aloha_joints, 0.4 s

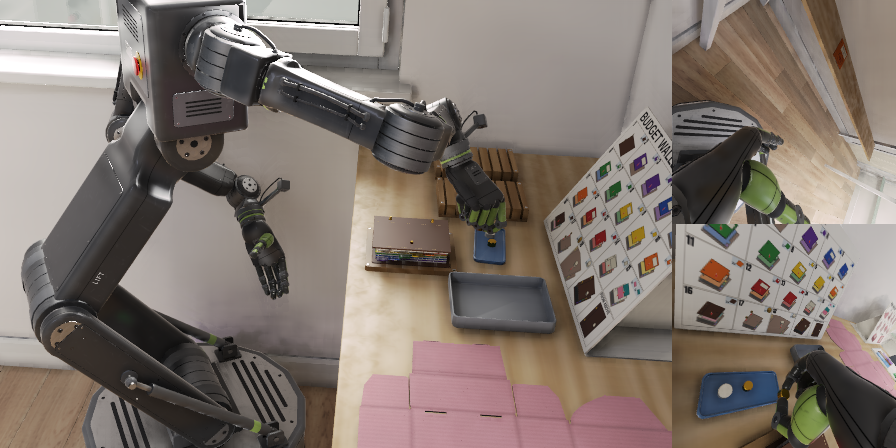R joints 74 55 -96 105 -135 95 -55, 472 -351 833, 1 1 -100, 34 -94 0, 3, tips 18 33 106, 18 59 108, 6 44 63, -10 41 57, -22 41 52. L joints -19 8 -19 81 67 -59 33, 176 -24 607, -40 -91 -8, -52 16 84, 96, tips 15 12 123, 21 -106 124, 4 -106 125, -13 -107 122, -28 -104 102. Torso joints 410. Base. Camera -338 -1427 1616, 37 78 -51, 91 -41 3
[-0.330, 0.147, -0.329, 1.414, 1.171, -1.026, 0.570, 1.00, 0.015, 0.012, 0.123, 0.021, -0.106, 0.124, 0.004, -0.106, 0.125, -0.013, -0.107, 0.122, -0.028, -0.104, 0.102, 1.293, 0.960, -1.667, 1.824, -2.357, 1.654, -0.955, 0.04, 0.018, 0.033, 0.106, 0.018, 0.059, 0.108, 0.006, 0.044, 0.063, -0.010, 0.041, 0.057, -0.022, 0.041, 0.052, 0.410, 0.000, 0.000, 0.000]

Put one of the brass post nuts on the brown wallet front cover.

[-0.330, 0.147, -0.330, 1.414, 1.170, -1.026, 0.571, 1.00, 0.015, 0.012, 0.123, 0.021, -0.106, 0.124, 0.004, -0.106, 0.125, -0.013, -0.107, 0.122, -0.028, -0.104, 0.102, 1.278, 0.931, -1.659, 2.059, -2.327, 1.844, -0.766, 0.00, 0.018, 0.039, 0.103, 0.020, 0.052, 0.105, 0.006, 0.045, 0.063, -0.010, 0.042, 0.057, -0.022, 0.042, 0.051, 0.410, 0.000, 0.000, 0.000]
